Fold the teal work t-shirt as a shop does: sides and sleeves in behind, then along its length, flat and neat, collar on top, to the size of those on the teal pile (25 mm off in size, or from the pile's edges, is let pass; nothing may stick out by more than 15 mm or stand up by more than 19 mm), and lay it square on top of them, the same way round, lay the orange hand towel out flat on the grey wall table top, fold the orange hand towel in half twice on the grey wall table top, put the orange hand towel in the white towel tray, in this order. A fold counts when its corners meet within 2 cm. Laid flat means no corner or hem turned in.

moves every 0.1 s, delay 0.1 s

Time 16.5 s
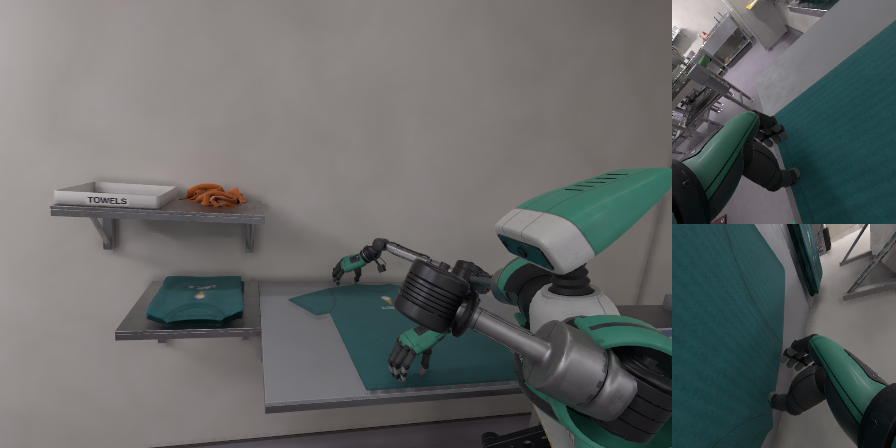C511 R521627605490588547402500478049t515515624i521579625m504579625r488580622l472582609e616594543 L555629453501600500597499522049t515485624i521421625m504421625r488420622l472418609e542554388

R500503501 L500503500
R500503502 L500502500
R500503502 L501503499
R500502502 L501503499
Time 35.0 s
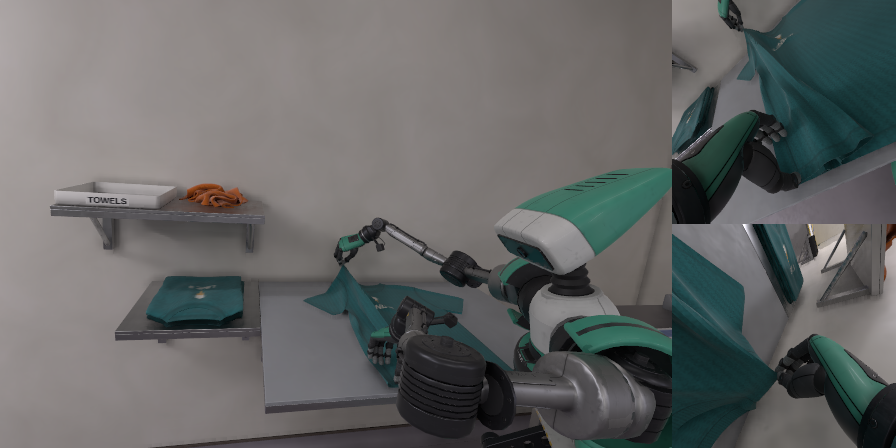C511 R517607606485588545403495478000t515549621i521557626m504552624r488550622l472552609e609587542 L545631457500600499526500403060t515491624i521416625m504416625r487415622l472412610e537568352

L500503500
L500503500
L500503500
L500504499
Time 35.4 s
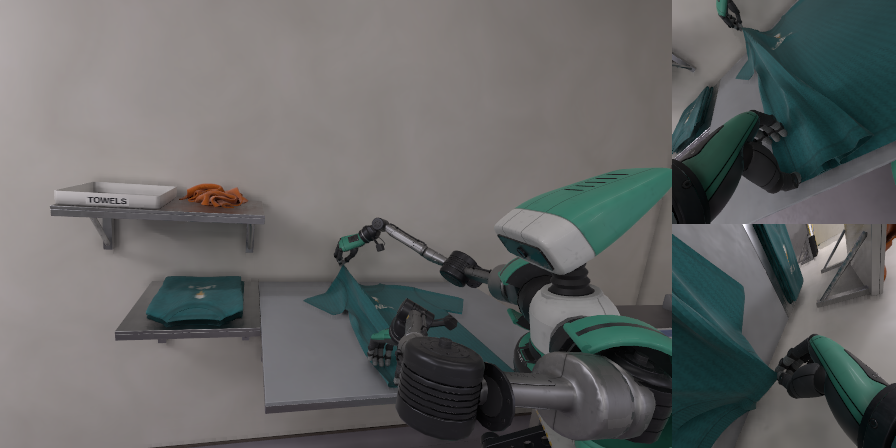C511 R517607606485588545403495478000t515549621i521557626m504552624r488550622l472552609e609587542 L545632457500600499526500403060t515491624i521416625m504416625r487415622l472412610e537569352

L500504499
L500504499
Li499501500r500501500
Lt500498500r500506500l500505500
Lt501490500i500505500m500502500r500507500l500507500
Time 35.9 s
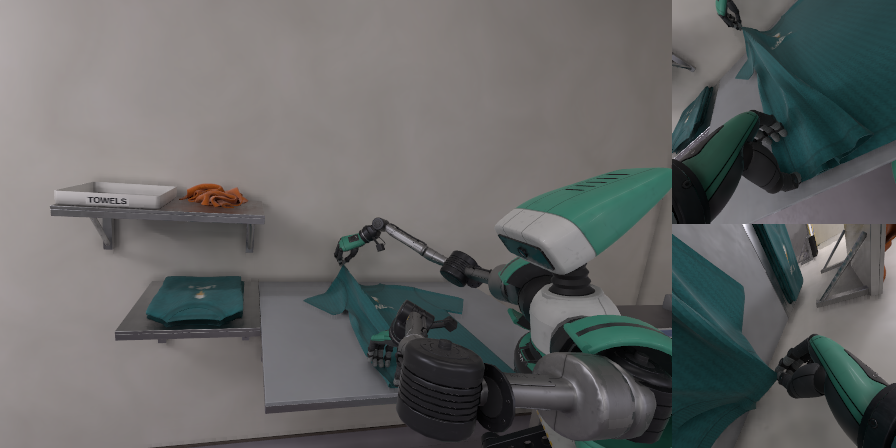C511 R517607606485588545403495478000t515548621i521557626m504552624r488550622l472552609e609587542 L545633457500600500526500403060t515491624i521416625m504416625r487415622l472412610e537569352

L500503499t501483499i500509500m500504500
Lt501479498i500511500m500506500l500503499
L500503500t502473494i500515498m500509499r500504500l500504500
Lt501483496m500509499r500506500l500506500
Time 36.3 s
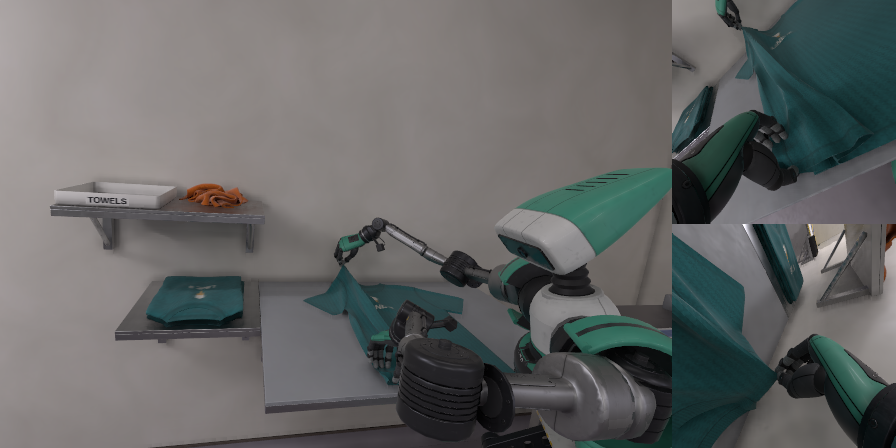C511 R517607606485588545403495478000t515548621i521557626m504552624r488550622l472552609e609587542 L545633457500600499526500403042t515478624i521422625m504420625r487421622l472420609e537569352

Lt501491498i500510498m500508499r500509500l500508500
Lt500502502i500505500m500505500r500508500l500508500
Lt499506503i500502501r500507500l500506500
Rt501508497i499491497m500499500 L500502499t499507503m500501501r500505500l500505500
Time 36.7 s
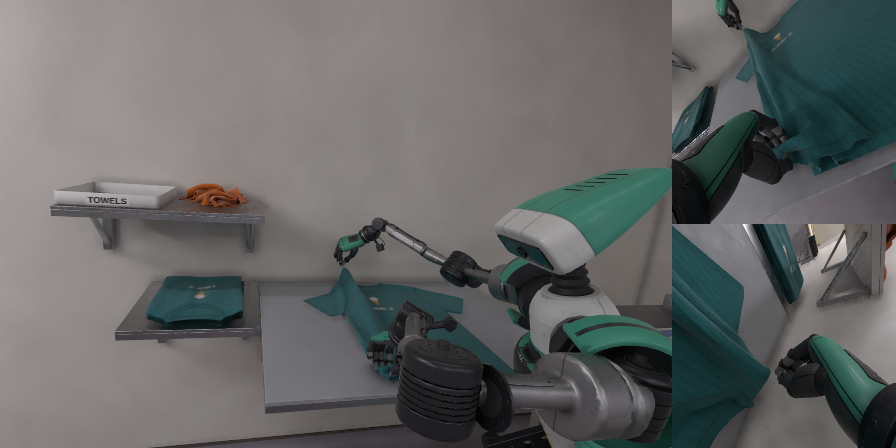C511 R517607606485588545403495478000t516549621i521555625m504553624r488550622l472552609e609587542 L545633457500600500526500403016t516462620i521433624m504430624r487430622l472428609e537570352

Rt502511495i499489496m500498499 L500503499t499506502m500501501r500504500l500504500
Rt502512494i499488495 L500500500500500500500r500503500l500503500
Rt502512494i499487494m500497498l500501500 Lt500503501i500501501m500502501r500503500l500503500
Rm500497499 Li500501500
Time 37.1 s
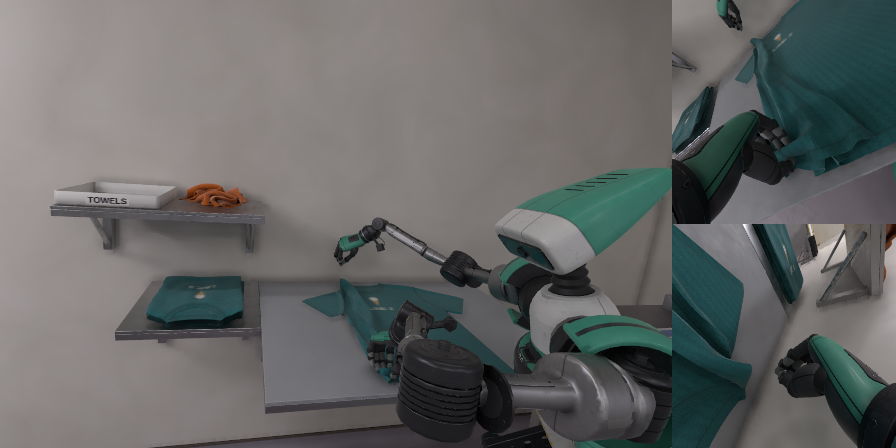C511 R517607606485588545403495478000t515550621i522555626m504553624r488550622l472552609e609587542 L545633458500600500526500403021t515468623i521434625m504432625r487436622l472434609e537570352

Ri498488495 Lt500500501
Lt500499500i500502500m500502500r500502500l500502500
Rt503515493i498486494 Lt500501500i500501500m500501500
Rt504518491i499484493m501496498 Lt500501500
Rt504520489i499482492m501495497 L500502499t500502500r500498500l500498500
Rt504521488i498481492 Lt500504501i500499500m500499500r500495500l500495500
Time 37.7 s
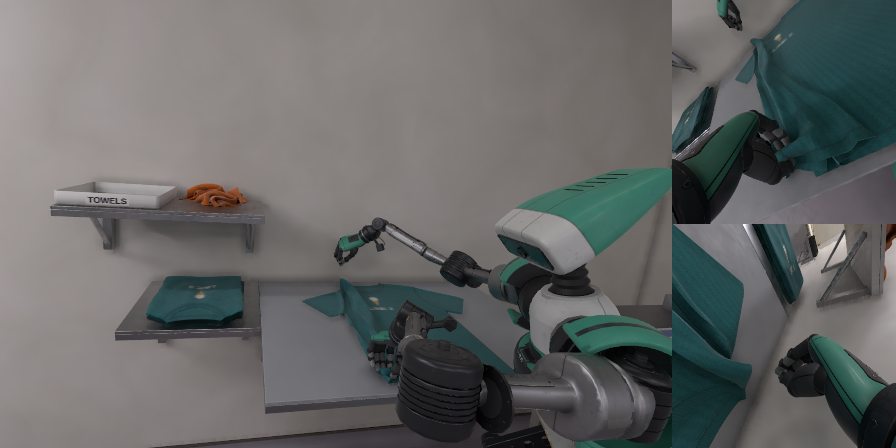C511 R517607606485588545403495478000t515551621i522555625m504552624r488550622l472553609e609587542 L545633458500600500526500403019t515469623i521435625m504434625r487439622l472437609e537570352

Rm500494497 L500503499i500498500r500494500l500494500
Ri495485493 Lt500502501i500499500r501500500l501500500
Ri495489494 Lt500497500i500502500m500501500r500504500l500504500
Lt500493498i500504499m500503499
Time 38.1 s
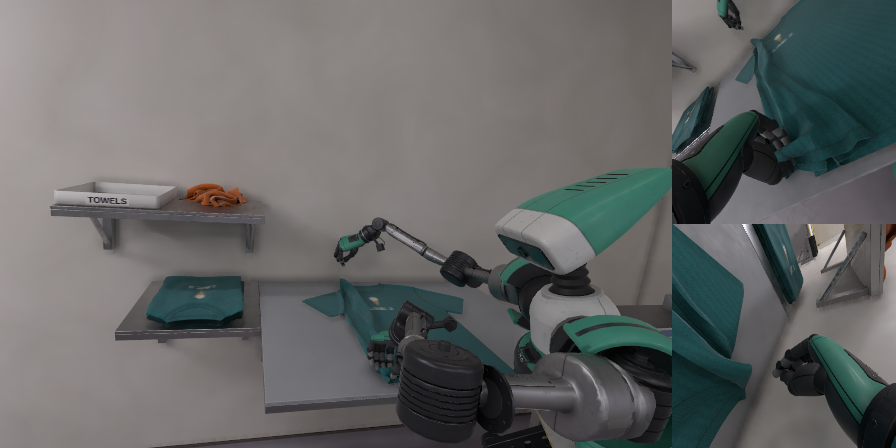C511 R517607606485588545403495478000t515555619i524548623m504553624r488550622l472553609e609587542 L545633458500600500526500403020t515469624i521434625m504434625r488435622l472433609e537570352

Lt501490497i500506499l500503500
Ri498488494 Lt501487496i500508498m500504499r500502500
Lt502486495i500508498m500504499
Lt502482493i499511497m500506499l500501500
